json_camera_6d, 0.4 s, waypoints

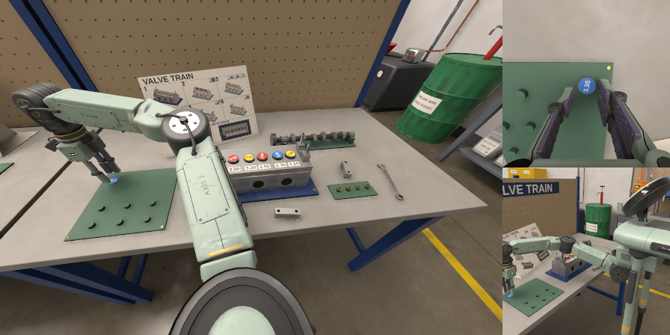R -485 20 566, 0 71 70, -12 -70 71, 37. Base. Head -7 45. Camera 460, 0 -71 -70
{"arm": {"position": [-0.485, 0.020, 0.566], "rotation": [-0.992, 0.088, -0.088, -0.124, -0.698, 0.705], "gripper": 0.037}, "base": [0.000, 0.000, 0.000], "head": [-0.122, 0.781]}

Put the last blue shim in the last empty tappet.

{"arm": {"position": [-0.487, 0.031, 0.577], "rotation": [-1.000, 0.019, -0.018, -0.026, -0.703, 0.711], "gripper": 0.037}, "base": [0.000, 0.000, 0.000], "head": [-0.121, 0.781]}
